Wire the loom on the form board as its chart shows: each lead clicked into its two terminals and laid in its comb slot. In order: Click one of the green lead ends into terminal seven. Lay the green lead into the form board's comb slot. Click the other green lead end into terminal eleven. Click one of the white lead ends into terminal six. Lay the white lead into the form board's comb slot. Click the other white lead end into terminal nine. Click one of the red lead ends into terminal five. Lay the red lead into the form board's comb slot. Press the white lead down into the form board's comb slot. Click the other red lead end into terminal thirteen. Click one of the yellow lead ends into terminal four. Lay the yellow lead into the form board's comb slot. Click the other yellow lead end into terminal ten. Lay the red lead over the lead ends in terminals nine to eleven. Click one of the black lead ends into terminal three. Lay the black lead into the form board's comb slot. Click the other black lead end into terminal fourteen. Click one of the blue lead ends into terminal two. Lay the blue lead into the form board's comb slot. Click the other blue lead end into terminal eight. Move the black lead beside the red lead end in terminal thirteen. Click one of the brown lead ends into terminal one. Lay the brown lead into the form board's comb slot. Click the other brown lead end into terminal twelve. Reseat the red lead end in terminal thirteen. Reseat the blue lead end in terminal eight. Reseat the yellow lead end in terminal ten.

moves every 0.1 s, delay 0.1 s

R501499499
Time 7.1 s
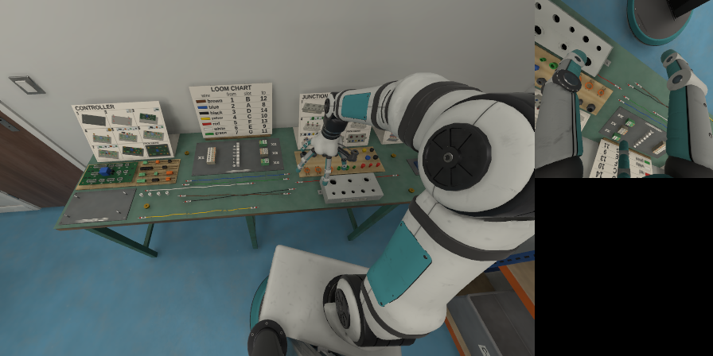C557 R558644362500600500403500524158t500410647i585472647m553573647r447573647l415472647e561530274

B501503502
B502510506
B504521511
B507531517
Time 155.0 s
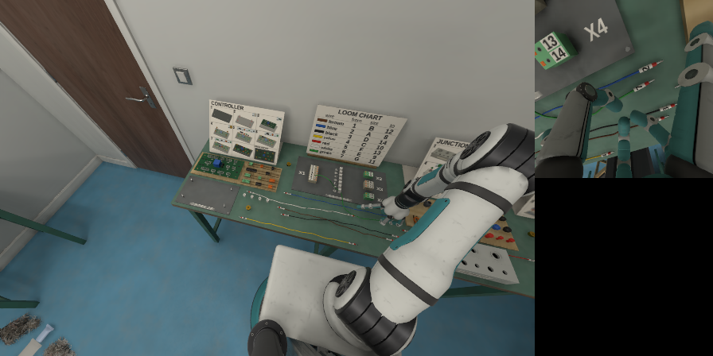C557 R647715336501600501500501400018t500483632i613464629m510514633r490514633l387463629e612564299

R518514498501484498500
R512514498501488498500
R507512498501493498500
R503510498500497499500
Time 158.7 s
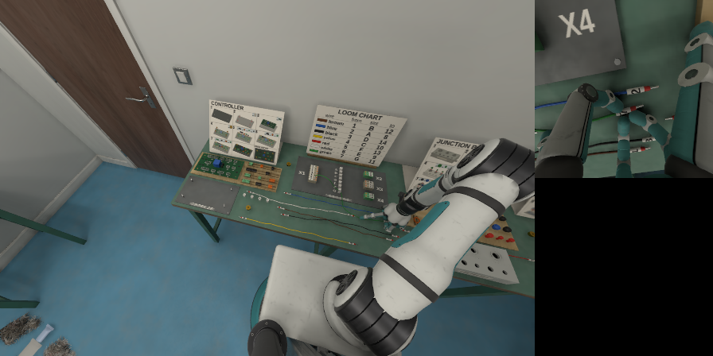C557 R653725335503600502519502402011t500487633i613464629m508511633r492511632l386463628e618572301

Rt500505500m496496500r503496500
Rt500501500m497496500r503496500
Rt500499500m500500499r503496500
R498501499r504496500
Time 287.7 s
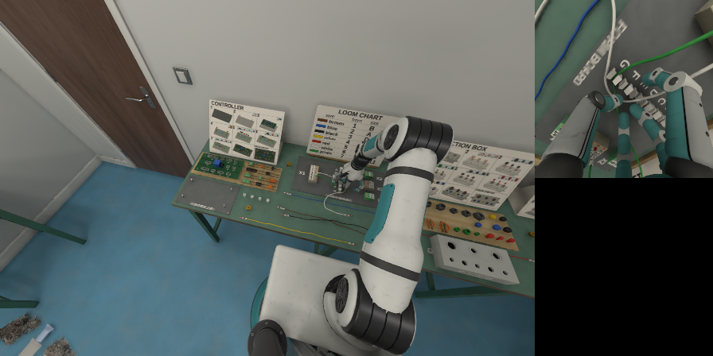C557 R612713383499600499541501591018t500484647i553483647m511513649r489515647l447483646e589573320

R499468500m498500499
R494471502500497500500
R487477505500493500500m499499499
R481483508500490500500
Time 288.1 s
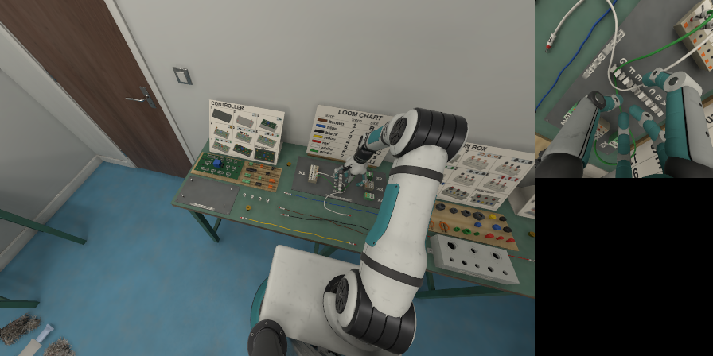C557 R609701385500600499536501593018t500484647i553483647m510513648r489515647l447483646e586566317

R478487508500488500500
R482491507500490500500
R491495502
hold
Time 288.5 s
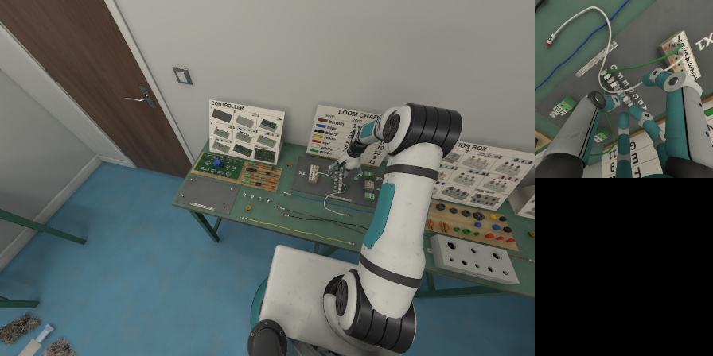C557 R602697388500600499524501597017t500484647i553483647m509513647r489515647l447483646e582564317

hold
R501500499
Rt500505500i494502500m498497500r502497500l492498500
hold
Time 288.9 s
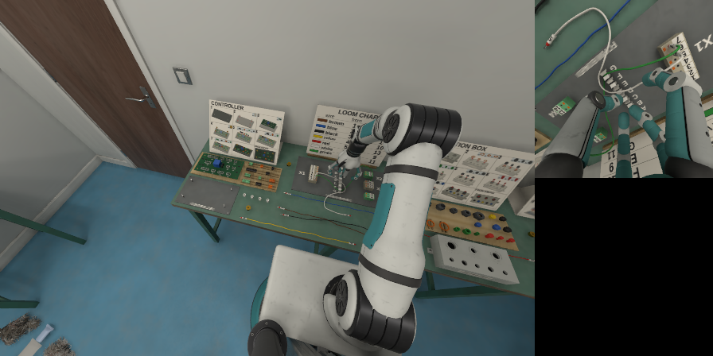C557 R602697388500600499524501597016t500485647i552483647m509512647r490514647l446482646e582564317

Rt500505500l492498500
Rt500504500m498497500r502497500l494498500
Rr502497500
Rm498497500l496499500
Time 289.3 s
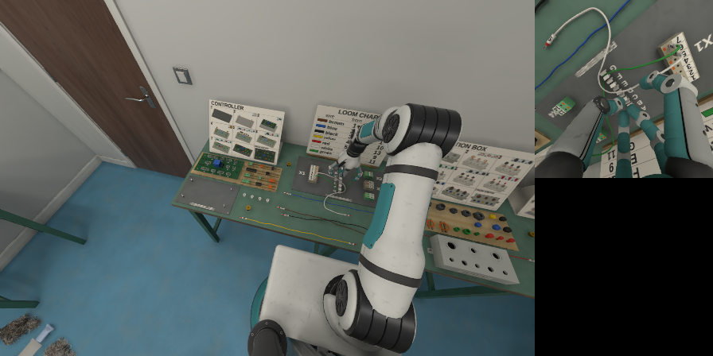C557 R602697388500600499524501597007t500491647i547484647m507509648r492511647l437480647e582564317

Rt500501499m498497499r502497500l497499500
Rr502497500
Rl498499501
Rr503498499
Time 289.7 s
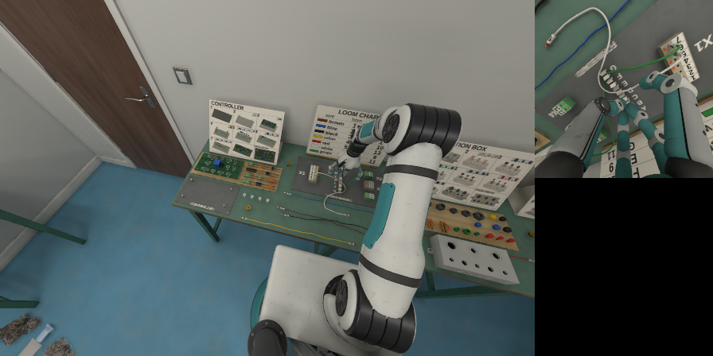C557 R602697388500600499524501597002t500492646i547484647m507507647r493508648l432478648e582564317

Rl498499501
Rl497499500
Rl497499500
R499505500501504500500l497499500
R498517502501511500500l497499500
R497524504501514500500
R498523504501513500500l497499500
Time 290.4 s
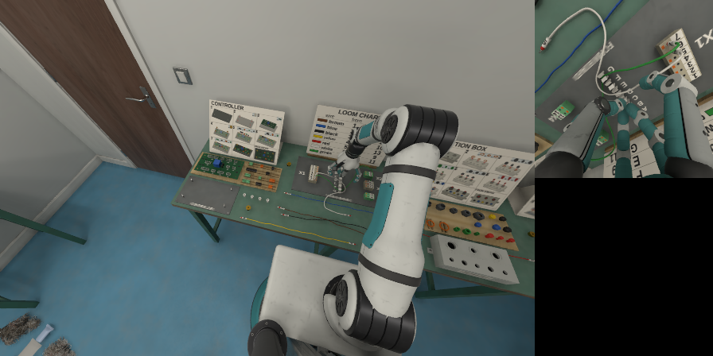C557 R601702389500600500534500594002t500492646i547484647m507507647r493508648l429477648e582568320

R498519501500509500500
R499516500l498499500
R500513499l498499500
R501512498501499500500l498499500
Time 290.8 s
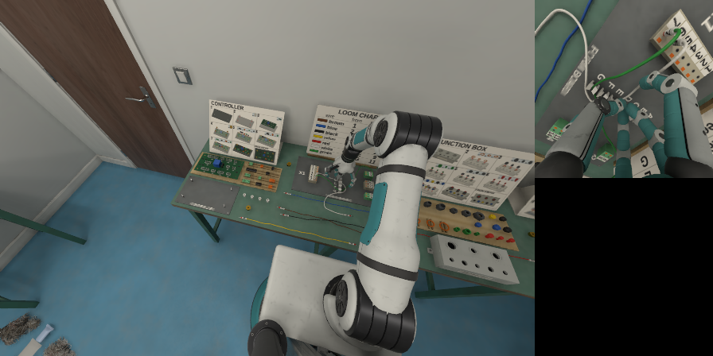C557 R600711390500600500544500590002t500492646i547484647m507507647r493508648l426476648e582574323

R501510498501496500500l497499500
R500509498500492500500
R500508498500490500500l497499500
R500507497500490500500
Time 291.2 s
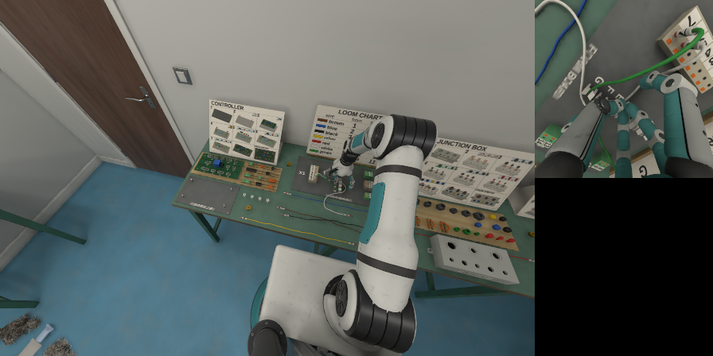C557 R600715390500600500536500593002t500492646i547484647m507507647r493508648l423475648e583576324

R500507497500492500500l497499500
R500507497500493500500l497499500
R500506498501495500500l497499499
R501506498l497499499
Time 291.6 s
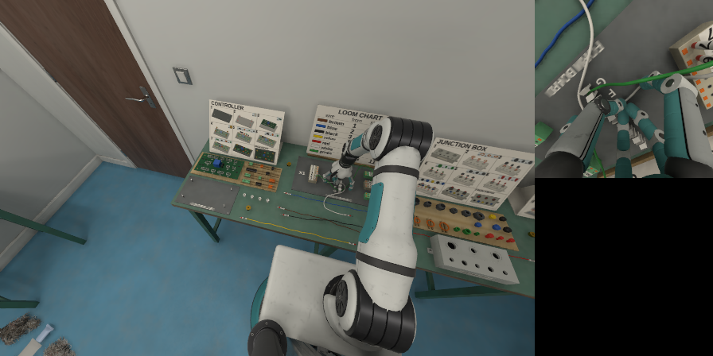C557 R600719389500600500525500597002t500492646i547485647m507507647r493508648l419473647e583578325

R501505498
hold
hold
hold
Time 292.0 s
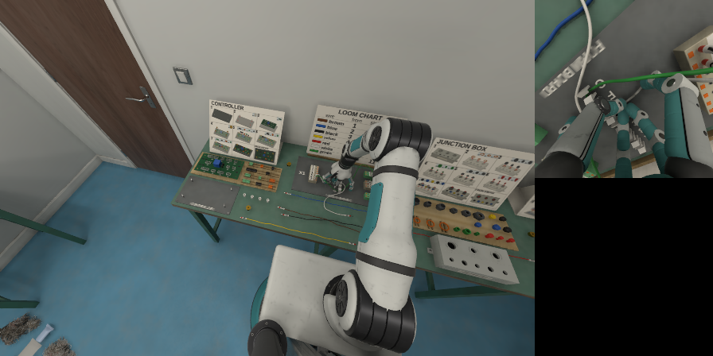C557 R600720389499600501524499597002t500492646i548485646m507507647r493508648l417473647e583579325

hold
R498501498r502499499
R495501499
R492501499
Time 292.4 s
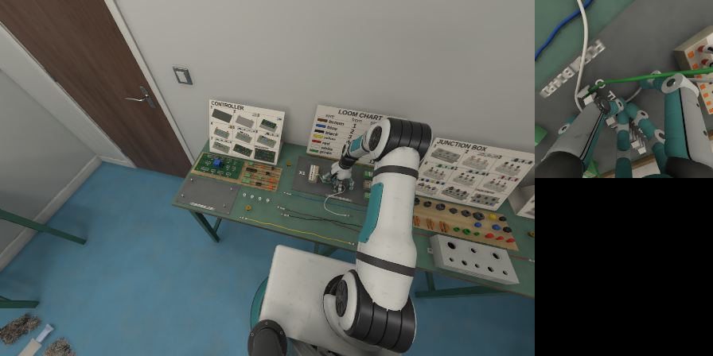C557 R599720389499600501524499597002t500492646i547485646m507507647r493508647l417473647e583579325

R491501500
R491501500
R491501501
R491501501
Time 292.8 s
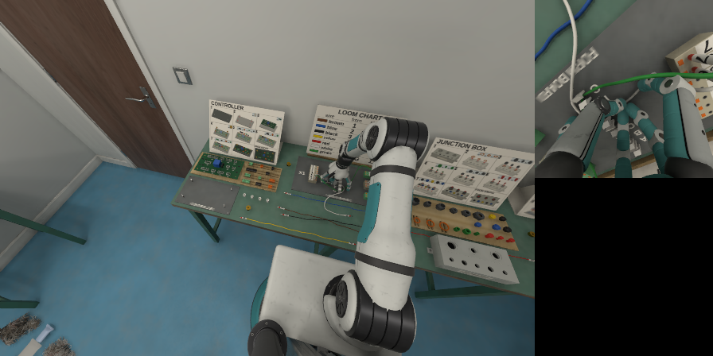C557 R596720390499600501524499597002t500492646i543485646m507506647r493507647l417473647e581579326

R491501501
R494501500
hold
Rr503499499
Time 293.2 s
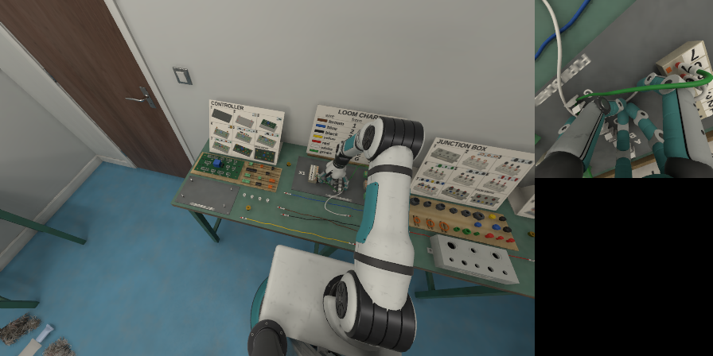C557 R593720390499600501524499597002t500492646i542485646m507506647r493507647l417473647e580579326

Rr505499498
R499500498r504499499
R499496498500502500500r502499499
R500491498500503500500
R501487499500503500500
R502485499500504500500
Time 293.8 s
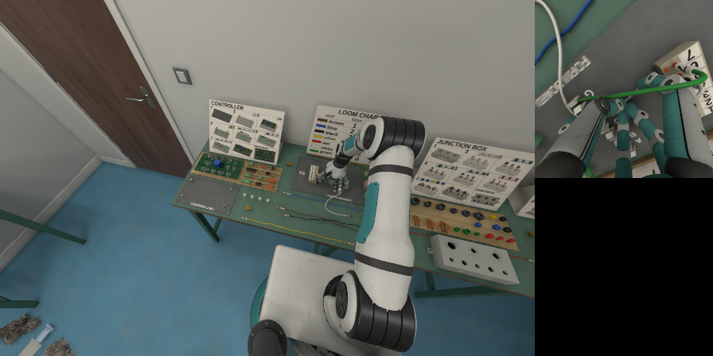C557 R593717390499600501527499596002t500492646i546485646m507506647r494507647l417473647e580576325

R503481498500505500500
R503475498500507500500
R502470498500509500500
R502467498499509500500
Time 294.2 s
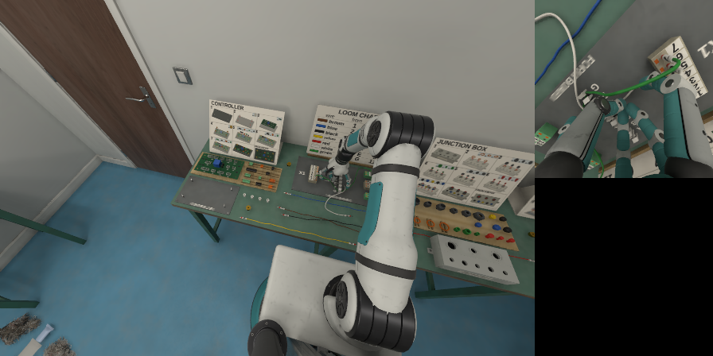C557 R594709390500600501535499593002t500492646i546485647m507506647r494507647l417473647e579569321

R505467498500509500500
R509469496500510500500
R519475491500511501500
R527481488500511501500
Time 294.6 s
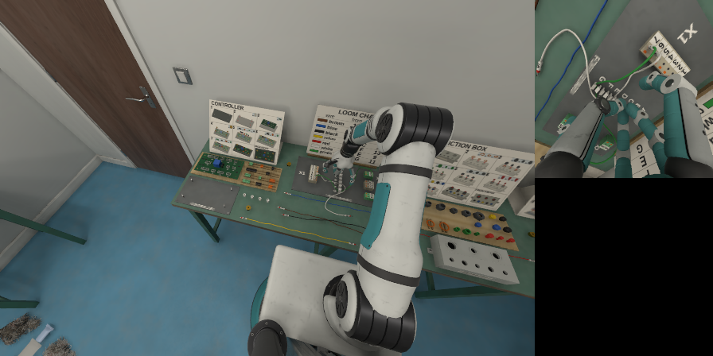C557 R597696389500600501549499587002t500492646i546485647m507506647r494507647l417473647e580562316

R520489491499507500500
hold
hold
hold
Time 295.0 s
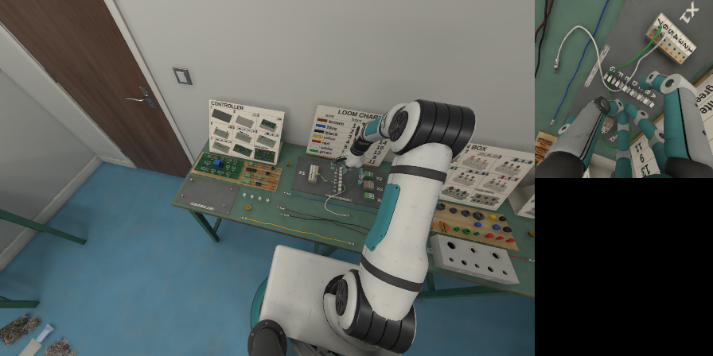C557 R603692386499600500556500583002t500492646i546485647m507506647r494507647l417473647e582560314

R501499499
hold
R499500490501503500500t500480501i554483492m501505485r498504485l471491483
R496502474501507500500t500465499i566479483m503508486r496507486
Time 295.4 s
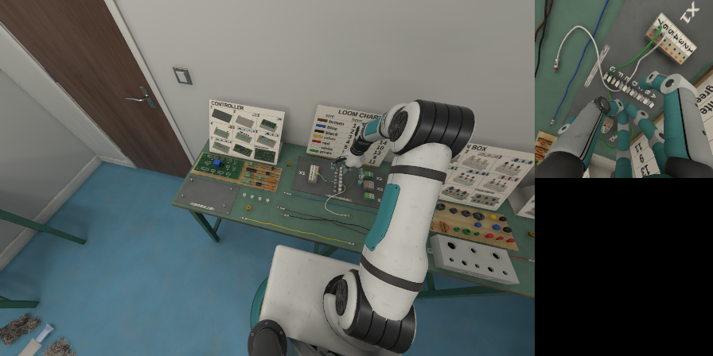C557 R603692385500600500557500582004t500488647i559481649m507506644r494506644l409470644e582559313

R495502466500515500500t500473494l478493485
R497501471500524500500t500490490m503506497
R498501479500530500500t500504488
R498501481500532501500t500509492
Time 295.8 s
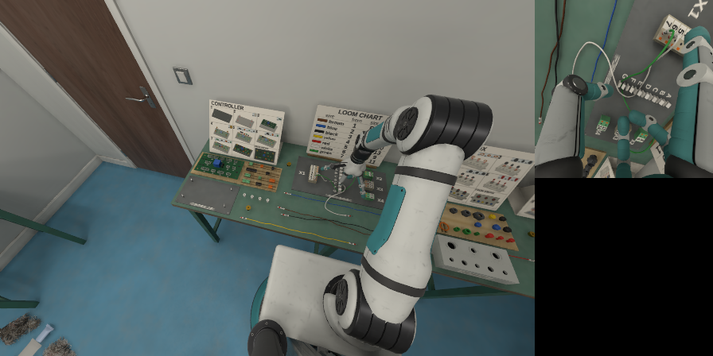C557 R602693374500600501576499564030t500464639i611464631m510513633r490513633l388464630e582554309

R497501481500532501500t500510496
R497501480500532500500t500509498
R497501481500532500500t500507499
R498502481500532500500t500506500
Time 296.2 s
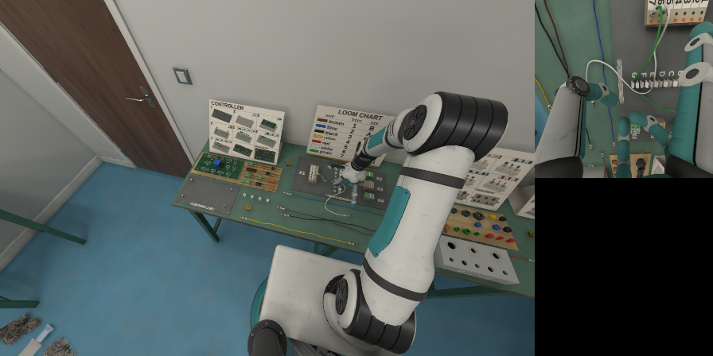C557 R600694366500600501598500521023t500475633i612464630m510514633r490514633l388464629e581550305

R498502481500532500500t500505500
R498503482500532501500t500503500r501500499
R498505483500532501500t500503498i499500501m498497498r502497498l501500502
R498506483499532500500t500501500i501500499m501500500r500500499l499500500
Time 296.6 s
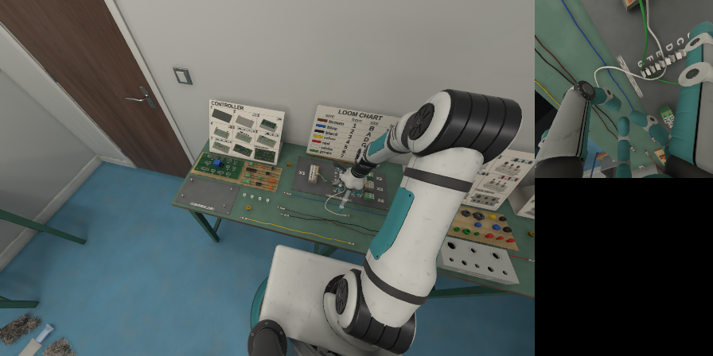C557 R599696358500600501595501468018t500481632i612464630m510513632r490513632l388464629e581549303

R498507484499532500500t500501499i500500499m499499499r501499499l500500501
R498508484500532500500t500501501i501500499m501501501r499501501l500500499
R498510484500532500500l501500500
R498511486500532500500l499500499
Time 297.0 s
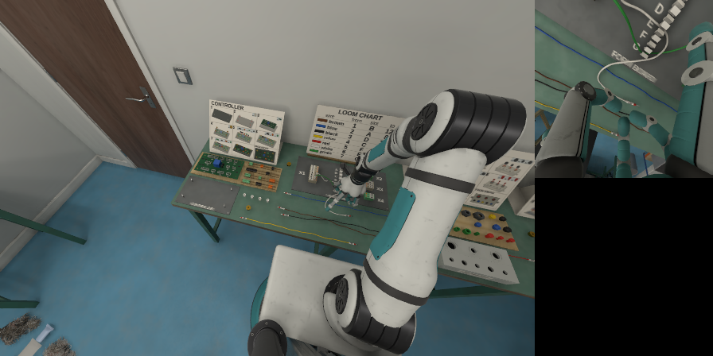C557 R598700352500600500569500428017t500483632i613464629m510513632r490513632l388464630e582549303

R498512486500532500500
R498513486500532500500
R498513486500532500500
R499513487500532500500
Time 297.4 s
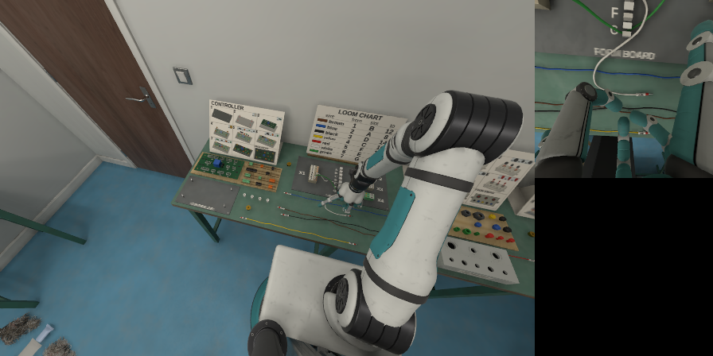C557 R597705347500600500533500406018t500483633i613464629m510513633r490513633l387464629e583551305

R499514488500529500500
R499516490500522500500
R499513494501514500500
R500506497501506500500
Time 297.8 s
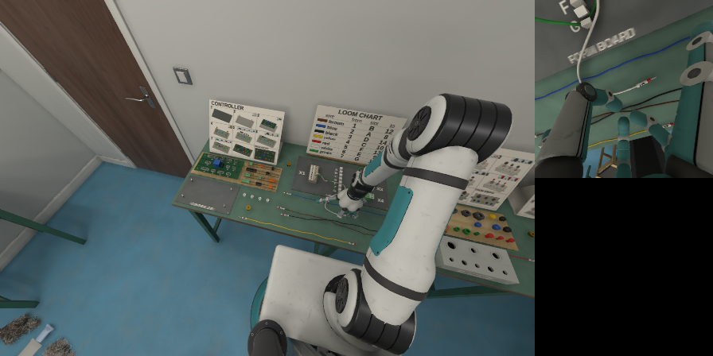C557 R597712342500600500494500400018t500483633i613464629m510513633r490513633l387464629e584554308

hold
hold
hold
R510506498
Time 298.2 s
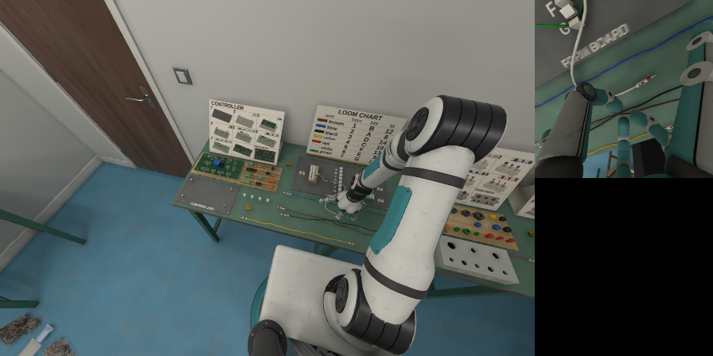C557 R597712342500600501493501400018t500483633i613464629m510513633r490513633l387464629e585554308

R519514497
R522517497499500501500
R519515497
R513512497
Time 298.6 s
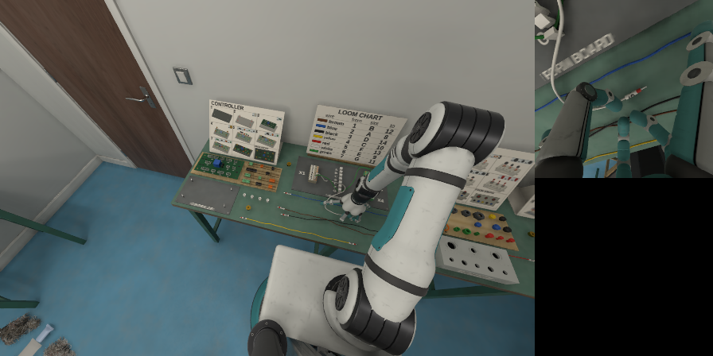C557 R605719342499600500493500400018t500483633i613464629m510513633r490513633l387464629e591560311

R507510498
R503509499
R501509499
R501507499
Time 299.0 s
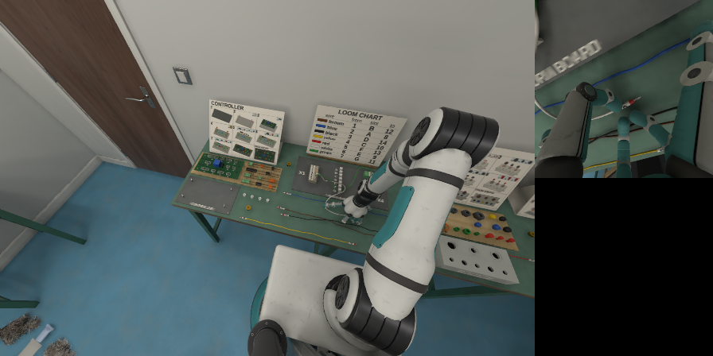C557 R607723341499600500493500400018t500483633i613464629m510513633r490513633l387464629e594564313

R500504499
R500503499
R500503499
hold
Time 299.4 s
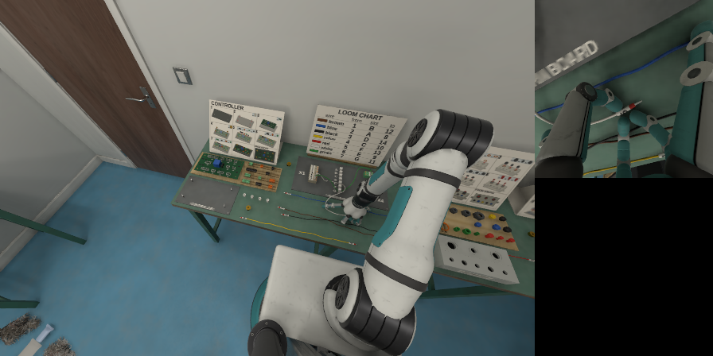C557 R607725341499600500493500400017t500483632i613464629m510513632r490513633l387464629e594565314

hold
Rt500502500m499499500r501499500
Rt500505500m497496500r503496500
hold
Rt500505500m497496500r503496500
Rt500505500m497496500r503496500
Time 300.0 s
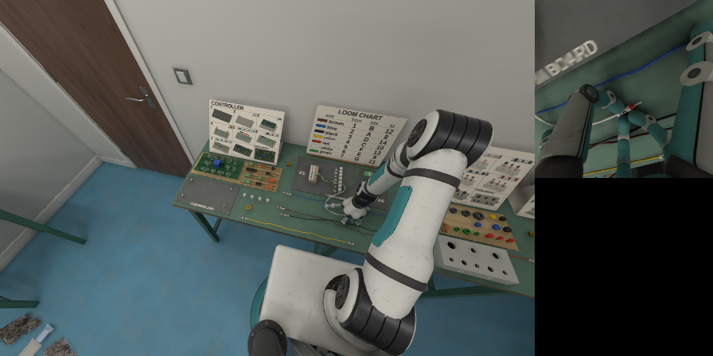C557 R607725341499600500493500400008t500488632i613464629m507510633r493510633l387464629e594565314

Rt500505500m497496500r503496500
Rt500499500m499500500r503496500
Rt500501498i499500501m499499498r502499498l501500501
R500498500t500504497i494501505m497497497r502498497l505501504
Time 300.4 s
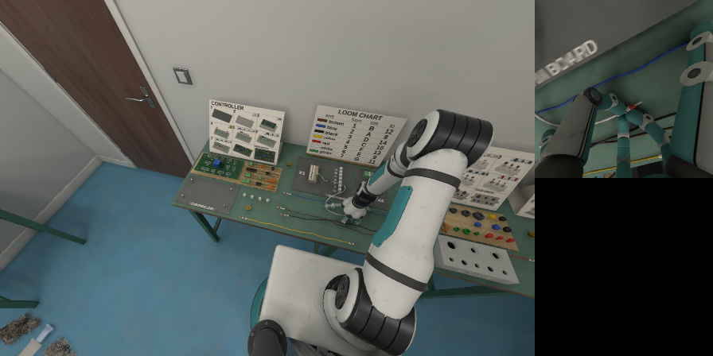C557 R607725341499600500493500400005t500489633i613464629m507509633r494508634l387464629e594565314

R500494500t500505497l506502505
R500490499i494502505l506502505
R501488499500499500500t500503498i494502505r503497497l506502505
R503483500500496500500i494502505l506502505
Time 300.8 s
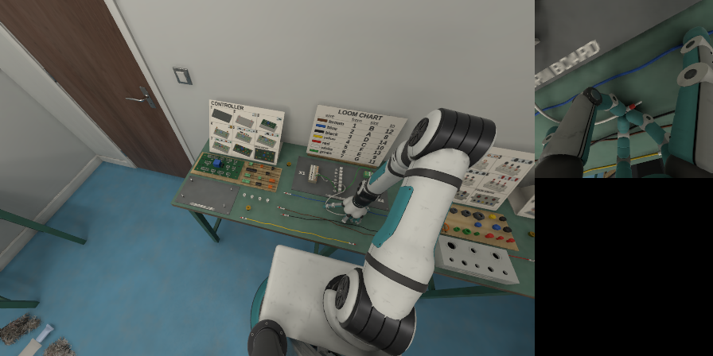C557 R607722341499600500493500400004t500491632i607465634m507509633r493508633l393465634e593563312

R505478501501492500500i494502504l506502504
R507473501501483501500i494502504m497497497l506502504
R510472501501473502500i495502503l507502504
R514476503501468503500i495502503l506502504
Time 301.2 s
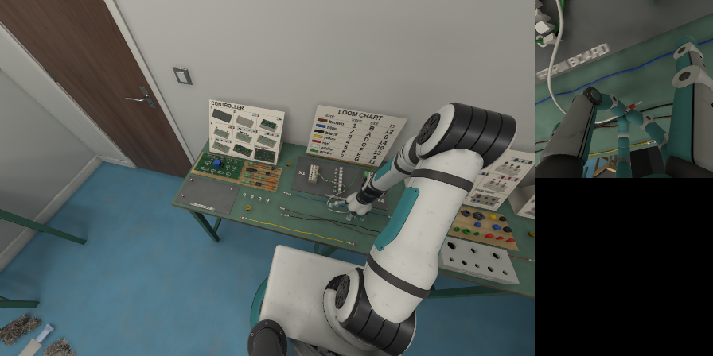C557 R610711342498600501518501402004t500491632i599468640m507509633r493508633l402468640e592555306

R518483505500468503500
R523490507500468502500i496501502l503501502
R527497508500468502500
R530501508500468503500
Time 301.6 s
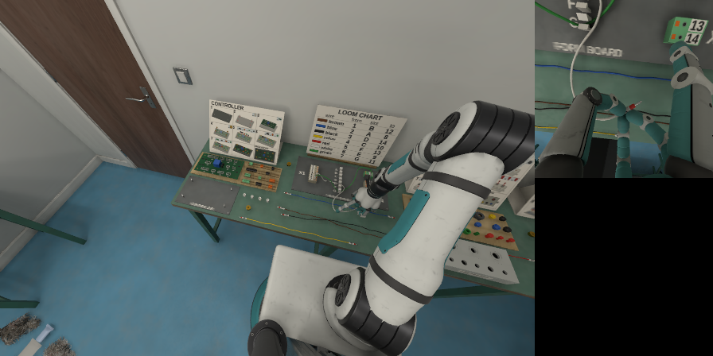C557 R619707346494600499562503421004t500491632i594469642m507509633r493508633l406470643e597555303

R531504509500469503500
R530507509500469502500
R528510508500468502500
R526514508499468502500
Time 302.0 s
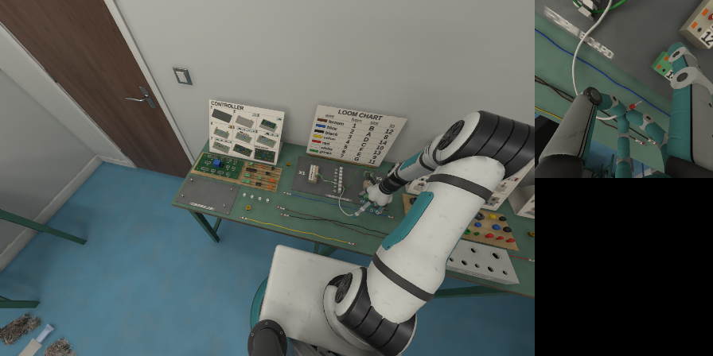C557 R631710350491600495591506458004t500491632i594469643m507509633r493508633l406470643e604563306

R524517508499470501500
R519519506499476501500
R513518503500483500500
R507511501500491500500
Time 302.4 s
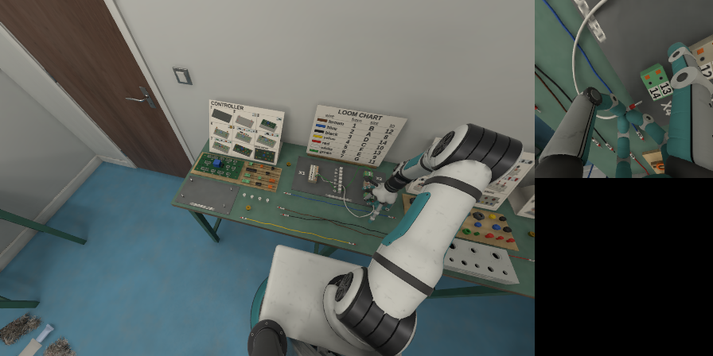C557 R639717352492599491599508491004t500491632i594469643m507509633r493508633l406470643e609573310

R502503500
Rt500502499
hold
hold
